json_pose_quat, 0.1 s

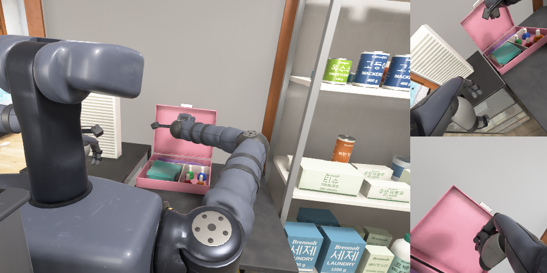R 785 -70 216, 70 0 -72, 72 1 70, 0, tips 21 44 80, 17 48 125, 6 44 75, -10 40 66, -23 39 60. L 433 184 167, 5 0 -100, -100 0 -5, 48, tips 15 -15 124, 24 -78 125, 6 -79 125, -9 -40 65, -21 -39 60. Base. Camera -225 -211 545, 94 3 -33, 7 -99 9
{"right": {"position": [0.785, -0.070, 0.216], "rotation": [0.265, 0.653, 0.657, 0.265], "gripper": 0.000, "thumb": [0.021, 0.044, 0.080], "index": [0.017, 0.048, 0.125], "middle": [0.006, 0.044, 0.075], "ring": [-0.010, 0.040, 0.066], "little": [-0.023, 0.039, 0.060]}, "left": {"position": [0.433, 0.184, 0.167], "rotation": [0.019, -0.706, 0.708, -0.019], "gripper": 0.048, "thumb": [0.015, -0.015, 0.124], "index": [0.024, -0.078, 0.125], "middle": [0.006, -0.079, 0.125], "ring": [-0.009, -0.040, 0.065], "little": [-0.021, -0.039, 0.060]}, "base": [0.000, 0.000, 0.000]}

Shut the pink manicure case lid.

{"right": {"position": [0.782, -0.066, 0.238], "rotation": [0.286, 0.648, 0.646, 0.284], "middle": [0.006, 0.043, 0.075], "little": [-0.022, 0.038, 0.060]}, "left": {"little": [-0.021, -0.039, 0.059]}}
